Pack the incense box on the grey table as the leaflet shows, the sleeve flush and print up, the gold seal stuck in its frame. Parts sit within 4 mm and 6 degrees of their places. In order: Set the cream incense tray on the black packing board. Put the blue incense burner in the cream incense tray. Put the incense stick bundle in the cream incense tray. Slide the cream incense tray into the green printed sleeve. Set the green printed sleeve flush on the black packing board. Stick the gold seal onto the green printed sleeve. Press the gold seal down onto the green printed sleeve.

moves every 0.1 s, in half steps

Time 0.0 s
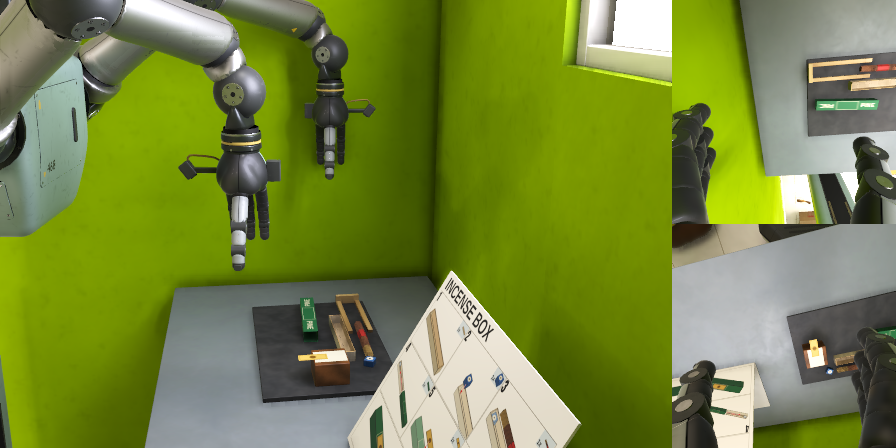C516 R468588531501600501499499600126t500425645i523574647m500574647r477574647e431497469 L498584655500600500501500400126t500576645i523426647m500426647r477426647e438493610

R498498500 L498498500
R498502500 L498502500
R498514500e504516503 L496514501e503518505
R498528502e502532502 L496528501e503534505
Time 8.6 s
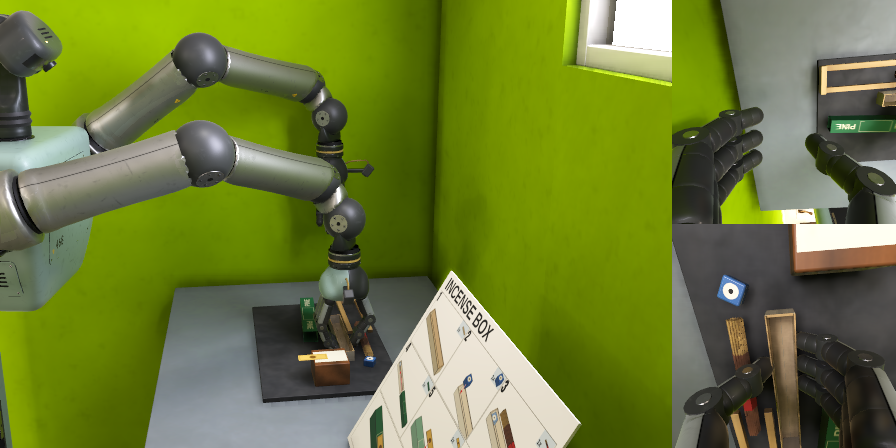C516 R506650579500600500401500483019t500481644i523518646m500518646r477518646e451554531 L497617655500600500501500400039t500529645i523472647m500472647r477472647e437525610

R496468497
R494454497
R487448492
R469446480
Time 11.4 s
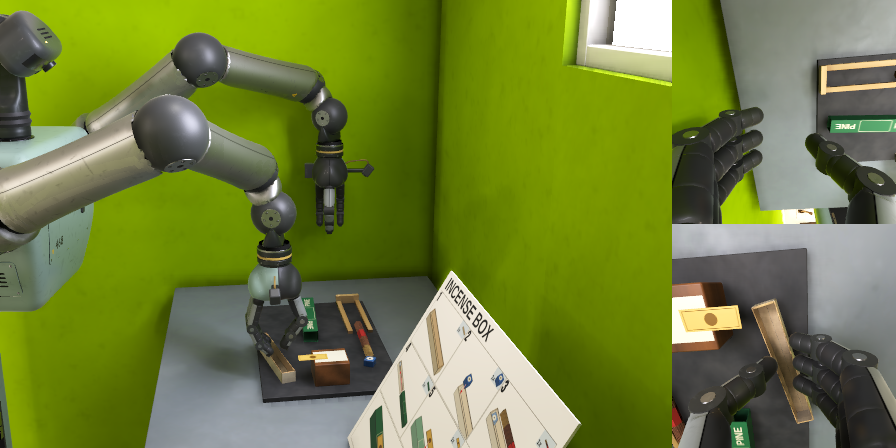C516 R476642559500600500401500483013t500485645i523514646m500516647r477515647e448540497 L497617655500600500501500400039t500529645i523472647m500472647r477472647e437525610

Rr500499500
hold
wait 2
R498498500t500499501i500502501m500501501r500502501
Rt500488504i500514504m500512503r500514504
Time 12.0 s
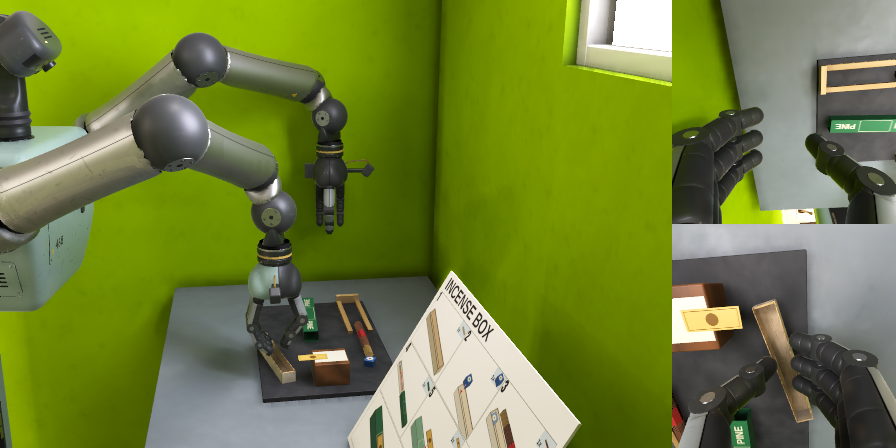C516 R476642559500600500401500483012t500484645i523514647m500514647r477514647e448540497 L497617655500600500501500400039t500529645i523472647m500472647r477472647e437525610

Rt500468506i500539505m500531505r500539505
Rt500451502i500564496m500545502r500567494
Rt500452498i500568484m500544498r500568484
Rt500464495i500546483m500534495r500545483
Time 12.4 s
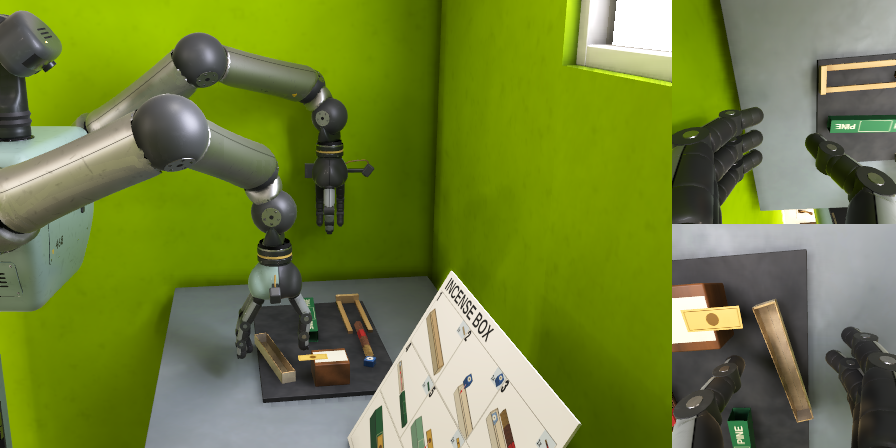C516 R477642559500600500401500483093t500444650i523573647m500555651r477575647e448540497 L497617655500600500501500400039t500529645i523472647m500472647r477472647e437525610

Rt500481495i500523487r500522487
Rt500490496i500512491r500510493
Rt500496498i500510492r500510492
R502496500500504500500t500500498m500498499
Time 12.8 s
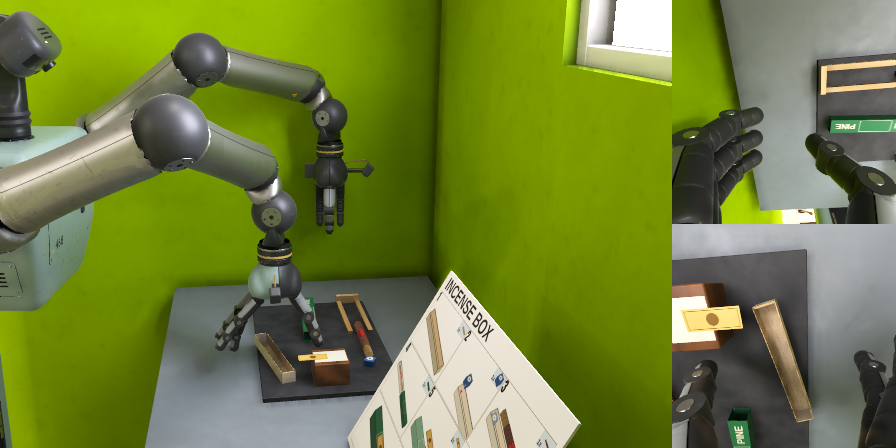C516 R477642559500600500401500483126t500426646i523597634m500574647r477597634e448540497 L497617655500600500501500400039t500529645i523472647m500472647r477472647e437525610

R516486503500512500500t500505499m500494499
R536480505500518500500t500508499m500491499
R556480506500524498500t500509500m500491500
R570484507500526498500t500510500m500490500
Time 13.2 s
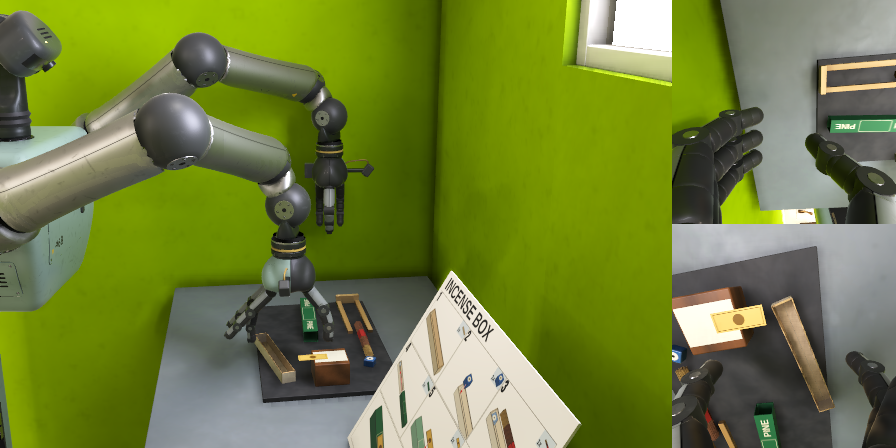C516 R484638560500600500400500496114t500433645i523603629m500564646r477602629e448540500 L497617655500600500501500400039t500529645i523472647m500472647r477472647e437525610

R588486508500528500500t500509500m500490500
R596490510500530500500t500507500m500489500
R595494512500530498500t500506499m500489500
R588498510498530498500t500506500m500488500
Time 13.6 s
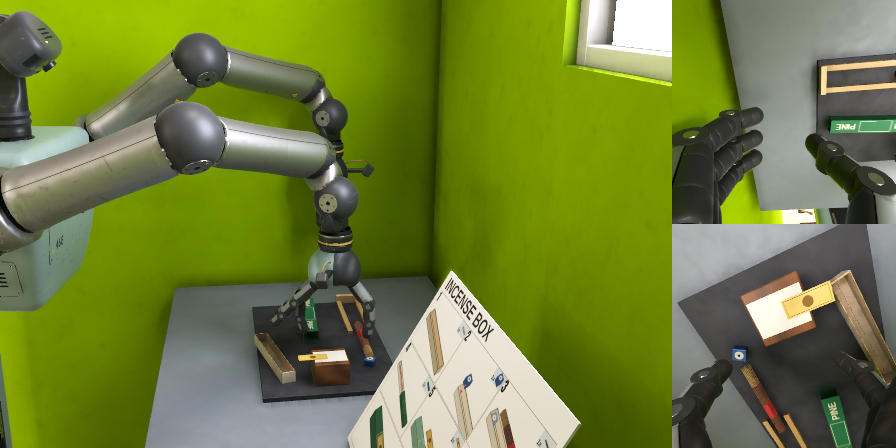C516 R504636562499600500402499518092t500442645i523603629m500552647r477602629e451545513 L498617655500600500501500400039t500529645i523472647m500472647r477472647e437525610

R578504508500528498500t500507500m500488495
R558512505500524498500t500508500m500488490
R532524502500516498500t500509500m500489487
R512526500500510498500t500509497m500490488
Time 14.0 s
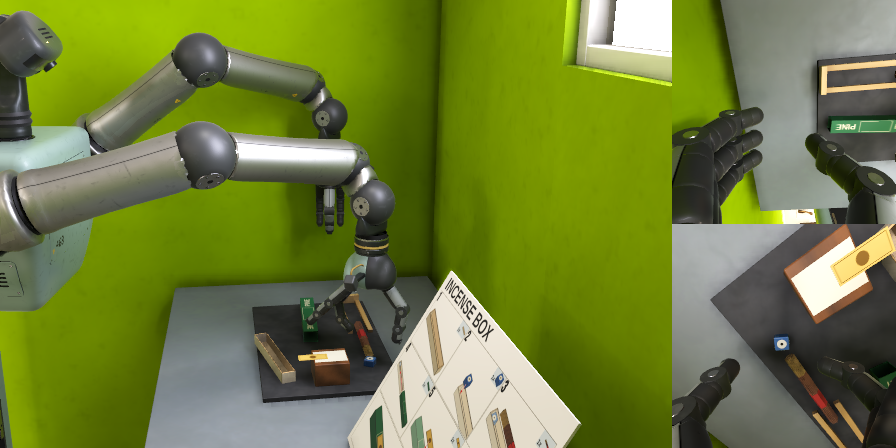C516 R518639564499600500406499535068t500450645i523603629m500536638r477602629e452554527 L497617655500600500501500400039t500529645i523472647m500472647r477472647e437525610

R500516498t500509494m500490493
Rt500509491m500491497
Rt500509488m500497499
Rt500509489m500497500
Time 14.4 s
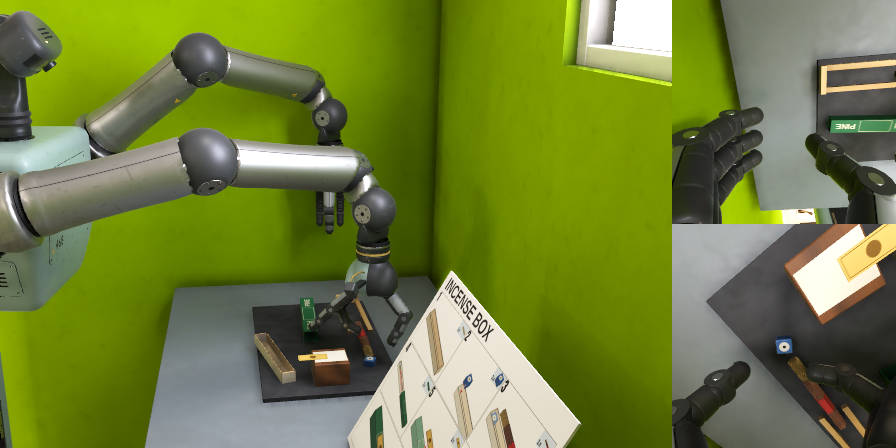C516 R518642564500600500407500537046t500462637i523603629m500526631r477602629e452556527 L497617655500600500501500400039t500529645i523472647m500472647r477472647e437525610

Rt500510492m500498500
Rt500508496
Rt500505500
Rt500496503i500499501m500495498r500499501
